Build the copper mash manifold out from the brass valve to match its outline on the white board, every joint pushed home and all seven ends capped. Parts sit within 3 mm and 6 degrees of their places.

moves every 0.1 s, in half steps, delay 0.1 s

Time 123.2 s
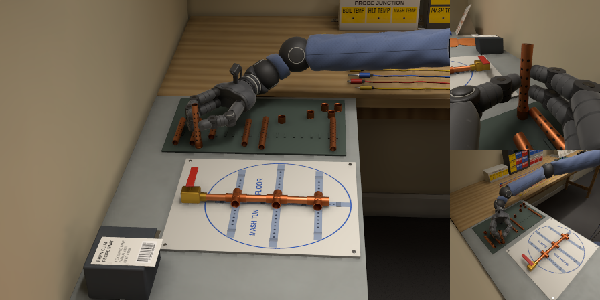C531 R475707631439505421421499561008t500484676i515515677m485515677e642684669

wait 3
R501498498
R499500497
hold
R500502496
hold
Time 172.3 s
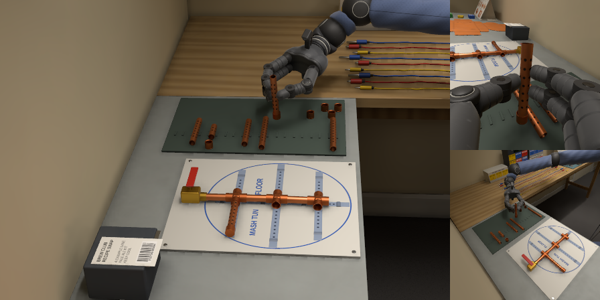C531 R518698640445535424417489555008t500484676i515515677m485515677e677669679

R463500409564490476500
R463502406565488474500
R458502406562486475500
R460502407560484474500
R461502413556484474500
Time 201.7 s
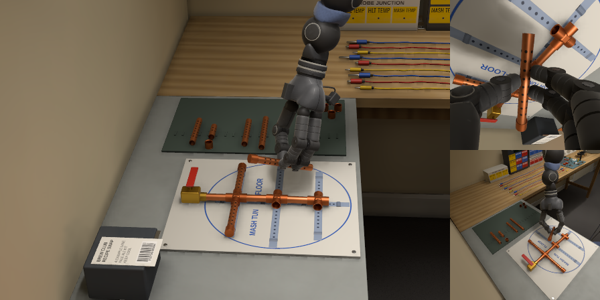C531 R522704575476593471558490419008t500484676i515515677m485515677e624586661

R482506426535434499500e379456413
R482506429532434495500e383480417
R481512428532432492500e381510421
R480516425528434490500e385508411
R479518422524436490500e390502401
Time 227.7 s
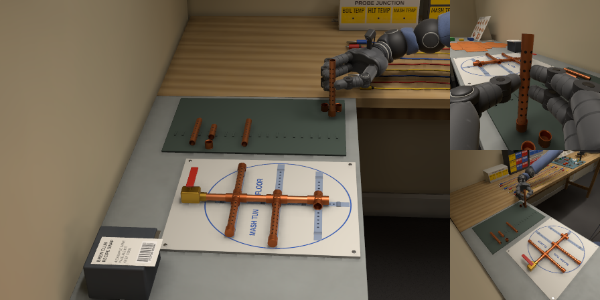C531 R556697659432503426426500568008t500484676i515515677m485515677e721650676

R473474453520500493500e496484503
R464490437535498487500e485480506
R462498429545496481500
R461502426550494480500
R460506423554492477500
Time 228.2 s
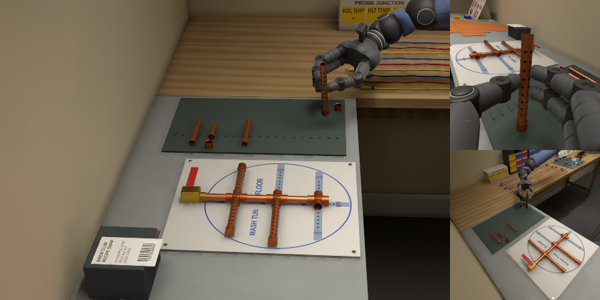C531 R548696644436532431425488565008t500484676i515515677m485515677e715643678

R455510416557490475500
R453510412560488474500
R453510415557484472500e363434520
R456510419554484473500e345428508
R459510425548484474500e344430501
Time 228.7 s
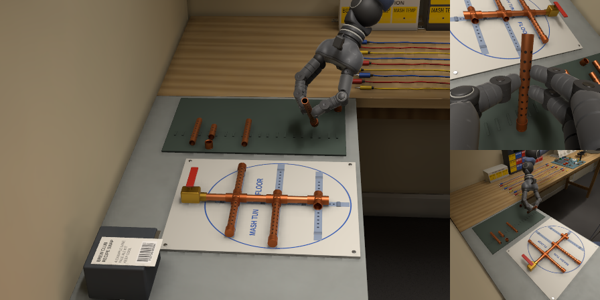C531 R537701623454574451414478546008t500484676i515515677m485515677e685629682

R462510431543484476500e344432489
R465508435539486476500
R467510436537486475500
R468512439534486475500
R467512440531486476500
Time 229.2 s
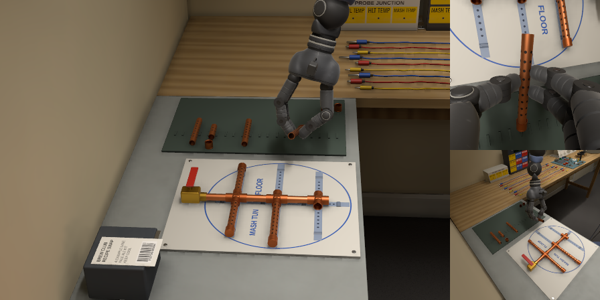C531 R528705608477594476405484527008t500484676i515515677m485515677e645612676

R467514443529486477500e349444438
R468516441529486477500e352452430
R468518441529486477500e351460418
R473526446522490480500e374468422
R479534459514494487500e411472437
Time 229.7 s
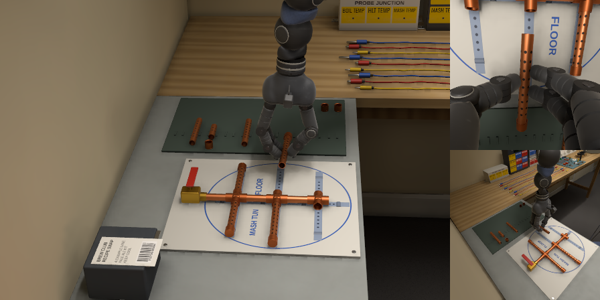C531 R521710596496600497401497514008t500484676i515515677m485515677e608600658

R488532475507498495500e452478462
R497524489e478482479
R502514496500500500500e491492491
R501504498e500500500
Re500502500
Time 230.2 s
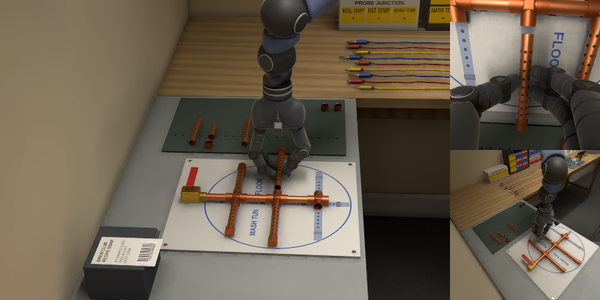C531 R519717592501600502401500512008t500484676i515515677m485515677e602596652

hold
hold
hold
R500500496502498501500
R501502494504498500500e489488487
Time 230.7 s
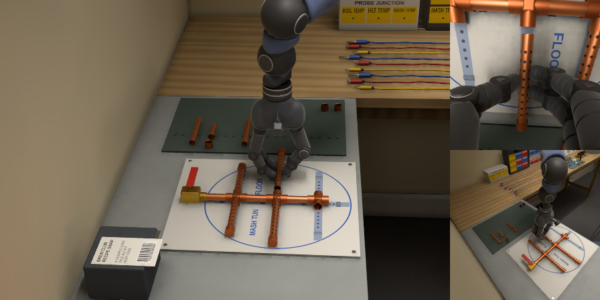C531 R519717592500600502401500511008t500484676i515515677m485515677e601595651

R500504491e486478481
R500500488504500500500e487476482
R500498491e492486489
R500496491e496494495
R499498493
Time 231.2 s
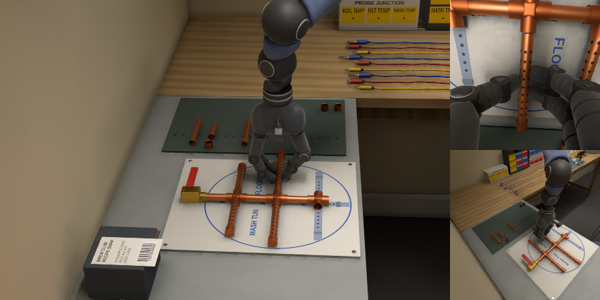C531 R519718590500600505401500511008t500484676i515515677m485515677e599590648

R499498493
R499498493
R500498491
R500496491
hold
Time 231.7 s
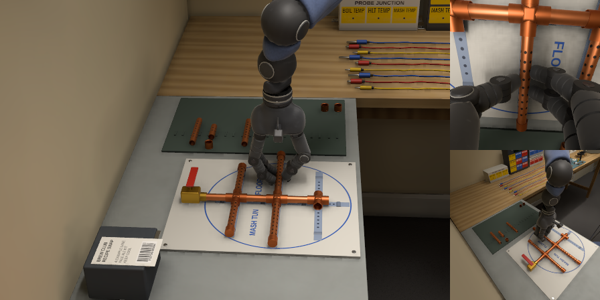C531 R519718589500600505401500511008t500484676i515515677m485515677e598590647

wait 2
Rt500508497i500493498m500494498
R500496496t500499500i500499500m500499500
R500494496t500498500i500501500m500501500
R500492496t500498500i500503500m500503500
R502490496t500497500i500504500m500504500
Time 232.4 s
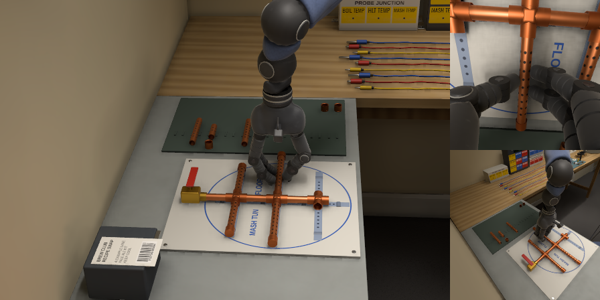C531 R519717589500600505401500511011t500482676i515516678m485515677e598590647

R501486498500498500500t500492500i500509500m500509500
R501476498498486499500t500484500i500516500m500516500
R499468497498472499500t500477500i500523500m500523500
R499474497496450498500t500474500i500527500m500527500e511478497
R499484497496430498500t500472500i500528500m500529500e511478497
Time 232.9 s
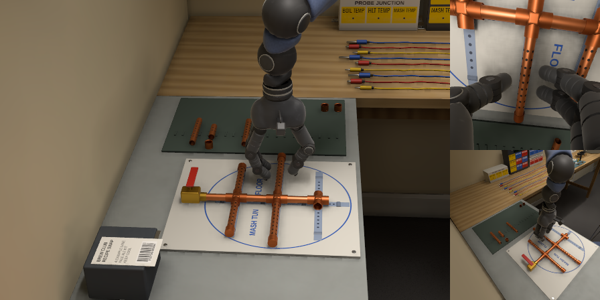C531 R519712589500600504400500497051t500462676i515535678m485535678e600586646

R501492498496422500500t500472500i500528500m500529500e510482499
R500492500496420500500t500473500i500527500m500527500e511484501
R501492498496420500500t500472500i500523500m500525500e509486500
R503496499496420500500t500474498i500527498m500527498e507488499
R501500498495420502500t500474493i500529493m500528493
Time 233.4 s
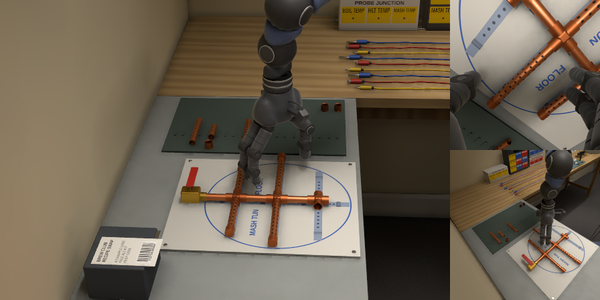C531 R519711589500600500426500433136t500418677i515576679m485578678e603581646

R501502498495422502500t500482493i500522493m500520493e507490499
R501504498496430503500t500490495i500512494m500511494
R501502498496440503500t500495497
R501502498498456504500t500497499
R501502498499472502500t500499500
